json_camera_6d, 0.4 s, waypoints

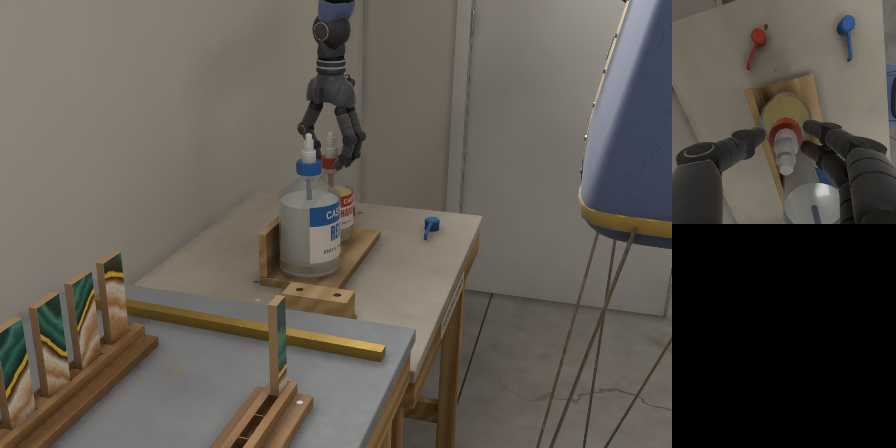R -13 -144 1685, -2 93 36, 81 23 -54, 46, tips 0 -35 176, 15 34 178, -15 33 178. Base. Camera 667, 0 -93 -36
{"arm": {"position": [-0.013, -0.144, 1.685], "rotation": [0.590, -0.286, 0.756, 0.808, 0.226, -0.545], "gripper": 0.046, "thumb": [0.000, -0.035, 0.176], "index": [0.015, 0.034, 0.178], "middle": [-0.015, 0.033, 0.178]}, "base": [0.000, 0.000, 0.000]}

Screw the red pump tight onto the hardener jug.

{"arm": {"position": [-0.013, -0.144, 1.684], "rotation": [-0.190, -0.358, 0.914, 0.982, -0.053, 0.183], "gripper": 0.046, "thumb": [0.000, -0.036, 0.176], "index": [0.015, 0.033, 0.178], "middle": [-0.015, 0.033, 0.178]}, "base": [0.000, 0.000, 0.000]}
